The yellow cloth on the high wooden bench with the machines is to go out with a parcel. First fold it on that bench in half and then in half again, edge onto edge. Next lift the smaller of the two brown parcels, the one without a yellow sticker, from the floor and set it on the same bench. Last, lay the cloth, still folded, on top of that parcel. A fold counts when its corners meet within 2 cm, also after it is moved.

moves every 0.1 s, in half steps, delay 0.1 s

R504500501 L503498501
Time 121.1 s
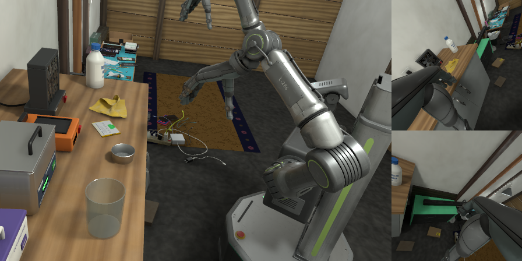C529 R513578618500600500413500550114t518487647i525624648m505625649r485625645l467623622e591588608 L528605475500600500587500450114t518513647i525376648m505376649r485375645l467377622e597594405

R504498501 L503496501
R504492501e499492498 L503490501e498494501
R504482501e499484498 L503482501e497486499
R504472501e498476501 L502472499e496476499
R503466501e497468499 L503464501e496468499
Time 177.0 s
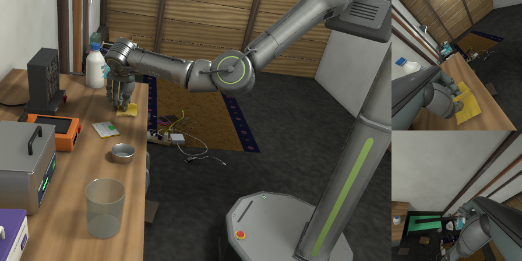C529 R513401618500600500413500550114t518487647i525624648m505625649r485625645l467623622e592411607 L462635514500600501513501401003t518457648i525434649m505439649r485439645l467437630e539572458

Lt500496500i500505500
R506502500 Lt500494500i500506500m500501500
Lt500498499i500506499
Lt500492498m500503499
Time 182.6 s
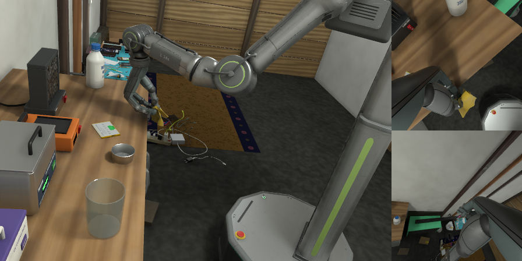C529 R513401618500600500413500550114t518487647i525624648m505625649r485625645l467623622e591411608 L485632512569572500572431500000t517454648i524438650m504442650r485442645l467440630e543577470

L426500500
L426500500
L426498500
L428498500
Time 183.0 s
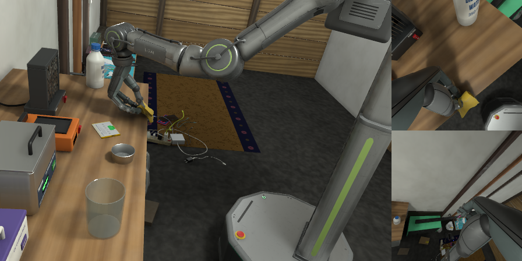C529 R513401618500600500413500550114t518487647i525624648m505625649r485625645l467623622e591411608 L472633512569572500572431499000t517454648i524438650m504442650r485442645l467440630e532569475

L434498500
L444498500
L464496501
hold
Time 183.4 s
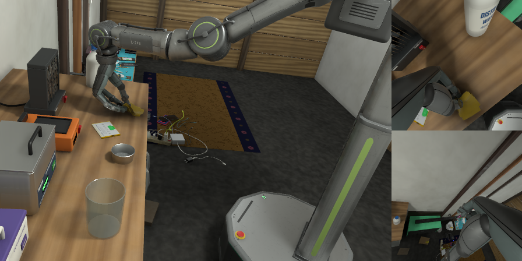C529 R513401618500600500413500550114t518487647i525624648m505625649r485625645l467623622e591411608 L460634512569572500572431500000t517454648i524438650m504442650r485442645l467440630e522558483

hold
hold
hold
hold
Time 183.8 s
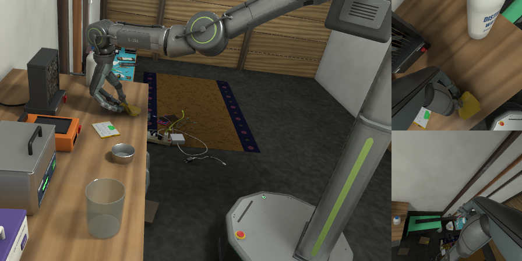C529 R513401618500600500413500550114t518487647i525624648m505625649r485625645l467623622e591411608 L459633512569573500573431500000t517454648i524438650m504442650r485442645l467440630e520556485

hold
hold
L506496502
hold
hold
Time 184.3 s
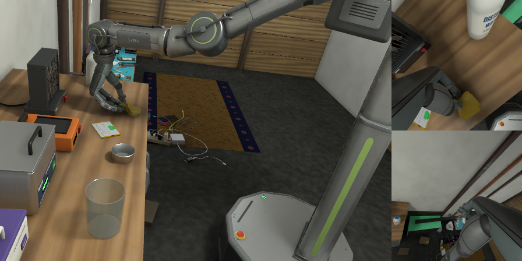C529 R513401618500600500413500550114t518487647i525624648m505625649r485625645l467623622e591411608 L459634512569573500573431500000t517454648i524438650m504442650r485442645l467440630e520556485

hold
L504494500
L504492500t503480492i500510496m501502497r500497500l499496500
L504490500t501495497i501498498m501492499r500491500l499492500
Lt501506500i501487501m501487500r500489500l500487500
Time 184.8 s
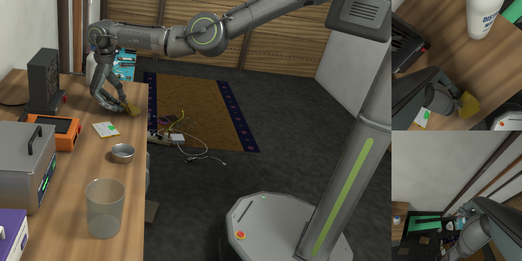C529 R513401618500600500413500550114t518487647i525624648m505625649r485625645l467623622e591411608 L459633512569573500573431500000t517454648i524438650m504442650r485442645l467440630e520556485

L506492500t500509501i500489500m501487500r500491499
Lt500510501i500492500m500491500r500492500l500492500
Lt500504500i500499499m500497500l500496500
hold
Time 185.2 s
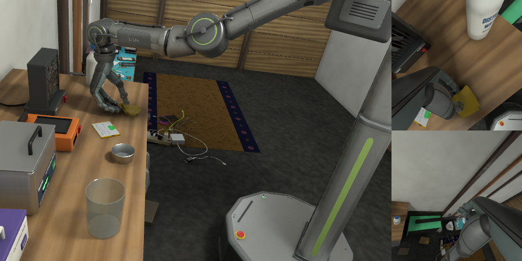C529 R513401618500600500413500550114t518487647i525624648m505625649r485625645l467623622e591411608 L459633512569573500573431500015t518461648i525426650m505428649r485430644l467426630e520556484

Li500501500m500499501
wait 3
L504498498
Lm499498500
hold
hold
L486478500
L472458499
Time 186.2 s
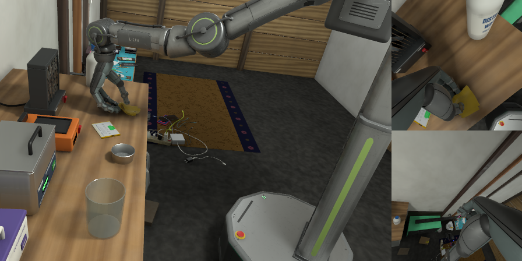C529 R513401618500600500413500550114t518487647i525624648m505625649r485625645l467623622e591411608 L459633512568573500573432500016t518462648i525427649m504428648r485427645l467424630e520556484

L472434499500500504500m500499501
L488424500500500506500m501501500
L504428496500502512500
L516446494501502520500
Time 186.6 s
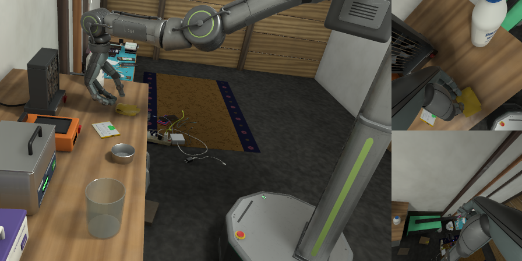C529 R512401618500600500413500550114t518487647i525624648m505625649r485625645l467623622e591411607 L454624512567574500574433500017t518462648i525427649m504426649r485427645l467424630e518553484

L524468491501502526500
L530482489501502532500
L534486489501504536500
L536488487503504540500
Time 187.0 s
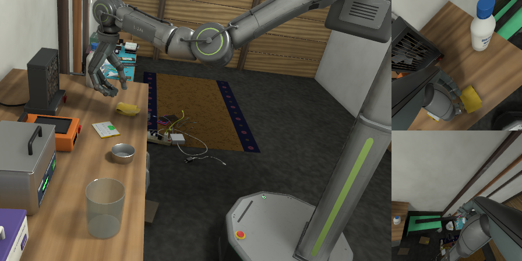C529 R513401618500600500413500550114t518487647i525624648m505625649r485625645l467623622e591411608 L456618510556583499583444499017t518462648i525427649m505427649r485427645l467424630e525562474

L538488487503504542500
L538488487503504542500
L538490487503504542500
L538490487503506542500
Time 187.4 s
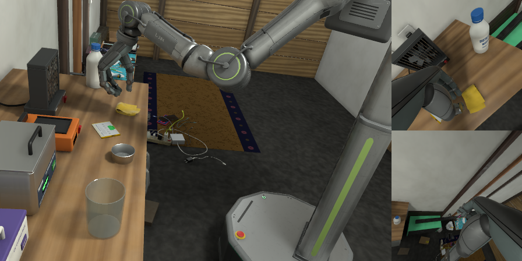C529 R513401618500600500413500550114t518487647i525624648m505625649r485625645l467623622e592411608 L460616508534594499594466496017t518462648i525427649m505427649r485427645l467424630e538572462

L536492487503504542500
L534492489503504540500
L530492491501504534500
L522494495501502524500
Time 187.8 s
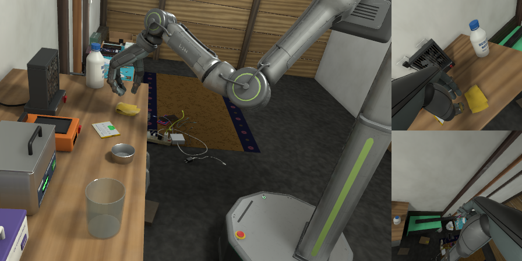C529 R513401618500600500413500550114t518487647i525624648m505625649r485625645l467623622e592411608 L465615506510599500599490493017t518462648i525427649m505427649r485427645l467424630e552580454

hold
hold
L504498500
hold
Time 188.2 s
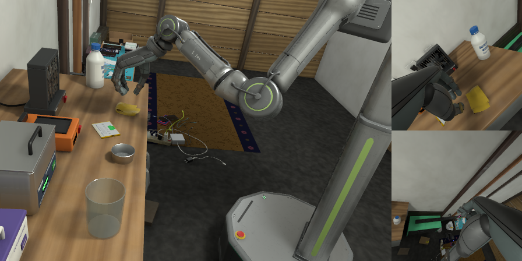C529 R513401618500600500413500550114t518487647i525624648m505625649r485625645l467623622e592411607 L467615505500600500600500492017t518462648i525427649m505427649r485427645l467424630e559583452

L504496500
L502502506500502500500
L495520522500504500500
L489544540500506500500
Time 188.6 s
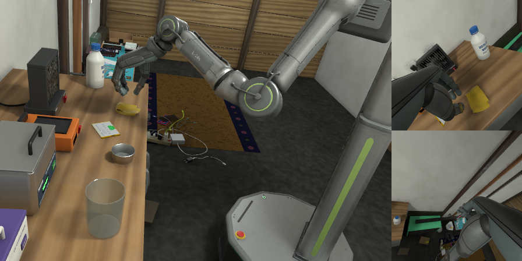C529 R513401618500600500413500550114t518487647i525624648m505625649r485625645l467623622e591411607 L467615506500600500600500492017t518462648i525427649m505427649r485427645l467424630e559583452

L486568554500508500500
L486580554500508500500
L491576540500506502500
L495560524500504502500
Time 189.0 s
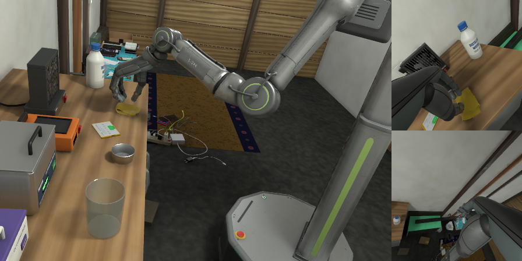C529 R513401618500600500413500550114t518487647i525624648m505625649r485625645l467623622e591411608 L464627514501600500599499487017t518462648i525427649m505427649r485427645l467424630e560586461

L502536510
hold
hold
L502498500
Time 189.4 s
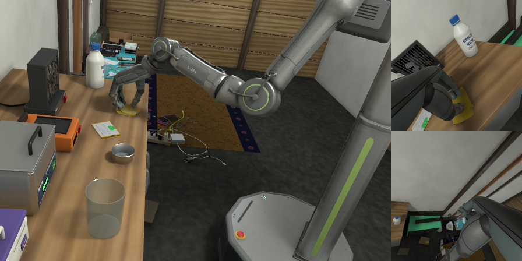C529 R513401618500600500413500550114t518487647i525624648m505625649r485625645l467623622e591411607 L464633516500600500599500486017t518462648i525427649m505427649r485427645l467424630e561588465

hold
hold
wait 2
L500496500
hold
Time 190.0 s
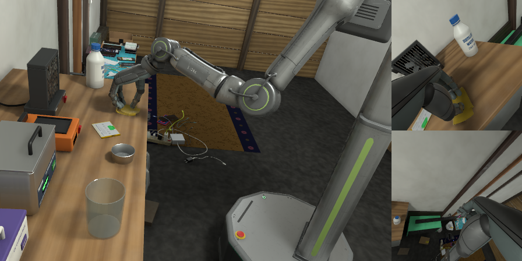C529 R513401618500600500413500550114t518487647i525624648m505625649r485625645l467623622e591411607 L464633516500600500599500486017t518462648i525427649m505427649r485427645l467424630e561588465

hold
hold
L506498500
L508498498
L512498498
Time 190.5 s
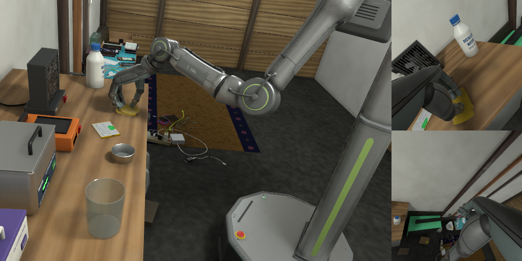C529 R513401618500600500413500550114t518487647i525624648m505625649r485625645l467623622e591411607 L463633516500600500599500486017t518462648i525427649m505427649r485427645l467424630e561588465

L512498498
L512498498
L510498498
hold
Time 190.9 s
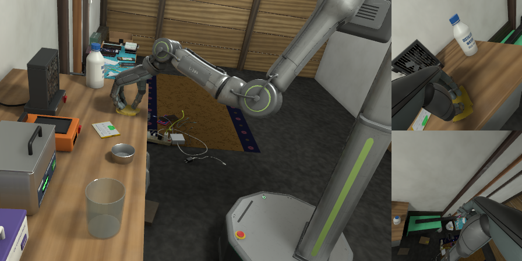C529 R513401618500600500413500550114t518487647i525624648m505625649r485625645l467623622e591411607 L465634515500600500599500486017t518462648i525427649m505427649r485427645l467424630e563588464

hold
hold
L504480500
L504460500
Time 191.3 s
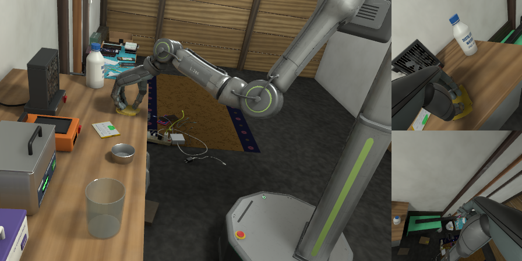C529 R513401618500600500413500550114t518487647i525624648m505625649r485625645l467623622e591411607 L465634515500600500599500486017t518462648i525427649m505427649r485427645l467424630e563588464

L502438500
L502426500
L502420502
L502424502
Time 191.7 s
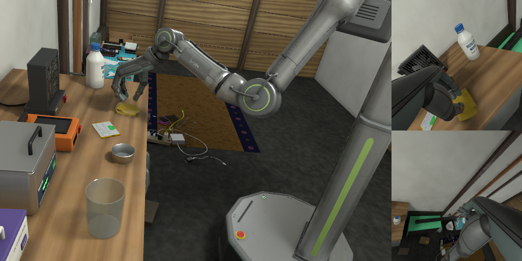C529 R513401618500600500413500550114t518487647i525624648m505625649r485625645l467623622e591411607 L466624515500600500599500486017t518462648i525427649m505427649r485427645l467424630e561587462

L502446500
L504472500
hold
hold
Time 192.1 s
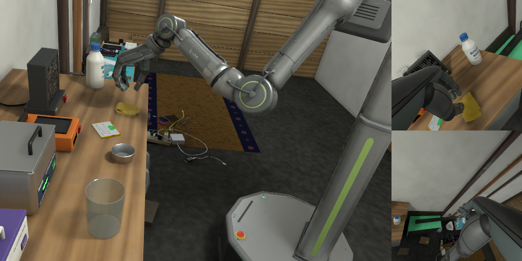C529 R513401618500600500413500550114t518487647i525624648m505625649r485625645l467623622e591411607 L466616515500600500599500486017t518462648i525427649m505427649r485427645l467424630e558585461

hold
L509496524500504500500t500502500i500498500m500498500r500498500l500498500
L519496551500508500500t500506500i500494500m500494500r500494500l500494500
L528494583500514500500t500509500i500491500m500491500r500491500l500491500
L535494603500518500500t500511500i500489500m500490500r500489500l500489500
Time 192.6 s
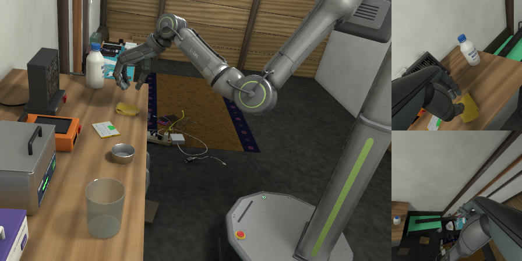C529 R513401618500600500413500550114t518487647i525624648m505625649r485625645l467623622e592411607 L466616518500600500599500484021t518464648i525425649m505425649r485424645l467422630e558586463

L539494617500520502500t500511500i500489500m500489500r500489500l500489500
L541494623500522502500t500511500i500489500m500489500r500489500l500489500
L540494625500522500500t500511500i500490500m500489500r500490500l500491500
L543494623500522500500t500511500i500490500m500489500r500490500l500491500
